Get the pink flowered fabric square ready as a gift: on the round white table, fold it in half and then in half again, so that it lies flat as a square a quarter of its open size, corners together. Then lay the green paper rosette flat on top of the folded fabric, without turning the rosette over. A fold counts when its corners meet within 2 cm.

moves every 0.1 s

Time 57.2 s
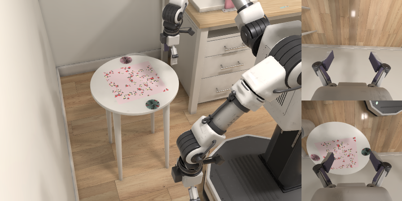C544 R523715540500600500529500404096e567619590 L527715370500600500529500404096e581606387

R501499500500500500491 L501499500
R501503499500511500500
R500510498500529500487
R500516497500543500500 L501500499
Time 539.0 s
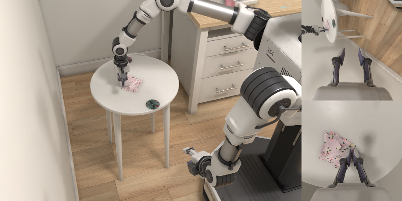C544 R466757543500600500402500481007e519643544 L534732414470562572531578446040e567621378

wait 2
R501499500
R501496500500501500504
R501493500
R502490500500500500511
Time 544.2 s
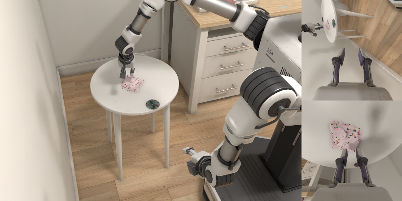C544 R473745547499596527400497507021e523631541 L534732414471562572532578446040e567621378

R500503495486486505495
R500503495486487506500
R500505495487487506497
R501508495488488506500
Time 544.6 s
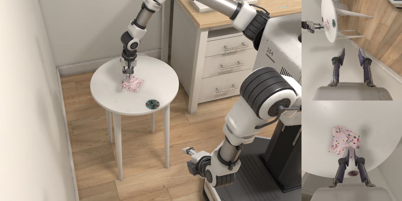C544 R472747545488599507401489490013e525630551 L534732414470562572532578446040e567621378

R500512496490490505500
R501515497494494503500
R501515499
R502513499
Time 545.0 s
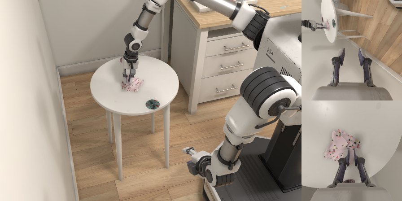C544 R472753544484599497403483481013e525634555 L534732414470562572532578446040e567621378

R501510499500500501505
R501506499
R499501499500500500508
R499500499
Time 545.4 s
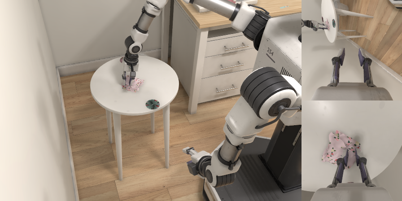C544 R472756544483599497403483481023e524636554 L535732414470562572531578446040e567621378

R498500499500500499505
R498500500500500498500
R498501500501500497500
R498502500502500494500
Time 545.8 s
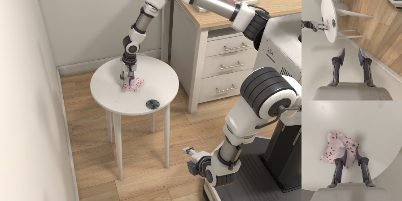C544 R470756544486599497403486481028e523637552 L534732414470562572532578446040e567621378

R499502499502500492500
R499502499502500491500
R500502499501500492500
R501502499501500495500
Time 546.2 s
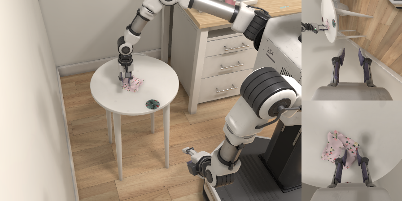C544 R470756544497600499402497481028e521640548 L534732414470562572532578446040e567621378

hold
hold
R501494500500501500503
R501488500500501500511
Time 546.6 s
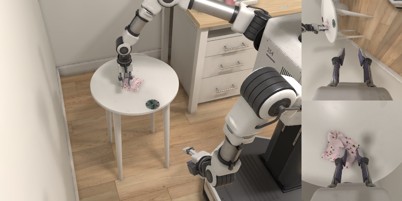C544 R470756544499600500402499481031e520641547 L534732414470562572532578446040e567621378

R499483499500500500500
R497482499500500500520
R491484498
R487487498500500499500
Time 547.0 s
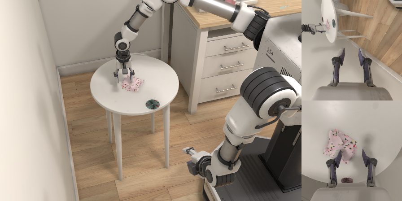C544 R468750543499600500402499481060e522637547 L534732414470562572531578446040e567621378

R490492498
R496496499
hold
hold
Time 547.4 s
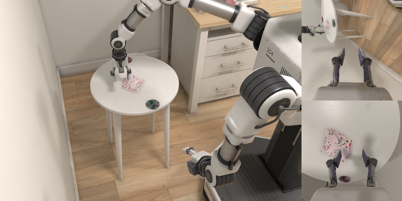C544 R465748543500600500402500481060e521638546 L534732414470562572532578446040e567621378

hold
hold
R507497504500508500500
R513495509500515500500
R517495513500519500500
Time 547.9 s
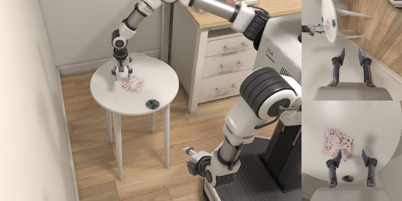C544 R467748545500600500400500490060e522636548 L534732414471562572532578446040e567621378

R518496513500520500500
R518498512500520500500
R518498511501520500500
R519501511501520500500
